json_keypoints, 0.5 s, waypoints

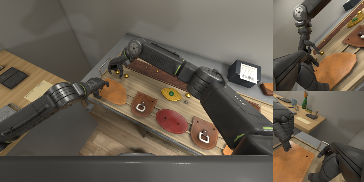R 531 111 62, -27 16 -95, 46 89 1, 29, tips 13 11 104, 13 68 105, 5 37 63, -8 34 56, -17 32 50. L 423 155 70, 20 -10 -97, -84 49 -22, 33, tips 13 -8 104, 13 -71 105, 5 -37 62, -8 -34 55, -18 -33 50. Base. Head 0 58. Camera 123 1 553, 53 0 -85, 0 -100 0
{"right": {"points": [563.7, 92.5, 176.0, 519.3, 89.5, 61.8, 542.1, 133.3, 62.5], "thumb": [13.0, 10.6, 104.4], "index": [12.9, 68.2, 105.0], "middle": [5.3, 36.8, 62.5], "ring": [-8.4, 34.0, 55.8], "little": [-17.4, 32.4, 50.1]}, "left": {"points": [399.2, 168.0, 186.7, 400.5, 168.5, 63.8, 445.1, 142.5, 75.6], "thumb": [12.9, -8.1, 104.1], "index": [12.7, -70.5, 105.0], "middle": [5.4, -36.9, 62.2], "ring": [-8.4, -34.2, 54.9], "little": [-18.2, -33.0, 49.7]}, "base": [0.0, 0.0, 0.000], "head": [-0.002, 1.011]}

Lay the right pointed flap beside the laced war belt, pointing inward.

{"right": {"points": [565.7, 90.5, 154.0, 521.3, 87.5, 39.9, 544.1, 131.3, 40.5], "thumb": [14.1, 10.7, 104.5], "index": [12.4, 68.1, 105.0], "middle": [5.0, 37.0, 62.4], "ring": [-8.5, 34.0, 55.2], "little": [-17.8, 33.2, 50.0]}, "left": {"points": [401.2, 166.1, 160.7, 402.5, 166.5, 37.8, 447.1, 140.5, 49.6], "thumb": [13.0, -7.8, 104.1], "index": [12.7, -70.7, 105.0], "middle": [5.4, -36.7, 61.8], "ring": [-8.4, -34.2, 55.0], "little": [-17.3, -32.9, 48.2]}, "base": [-0.1, 0.0, 0.000]}
